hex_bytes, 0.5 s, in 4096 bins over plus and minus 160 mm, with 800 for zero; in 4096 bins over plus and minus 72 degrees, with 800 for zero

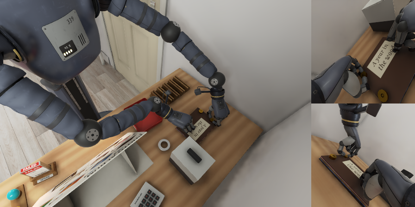R 191 722 351, 48 85 -21, 77 -52 -37, 0, tips 21 44 80, 17 51 125, 6 44 75, -10 40 66, -22 39 60. L 316 729 401, 0 100 0, -33 0 94, 7, tips 20 -31 106, 18 -63 108, 6 -44 66, -10 -41 59, -21 -40 53. Base. Camera 743, 3 82 57, 100 -3 0

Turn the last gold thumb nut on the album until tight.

800800800800800800FFF80080080080080080080080080080080080080080080080A7F17F380B804A4FFFF80E7CB7CE80C82D7C88007F97E98027F37E37F97EB7ED800800800
